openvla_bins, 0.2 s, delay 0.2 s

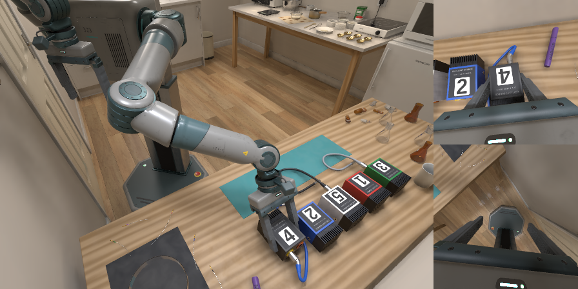R -404 -153 738, 3 74 67, -97 -14 20, 128. L 192 265 651, 30 92 26, -85 38 -38, 75. Camera 672, -4 -74 -67

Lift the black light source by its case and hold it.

131 129 124 117 109 121 175 127 106 109 128 128 128 129
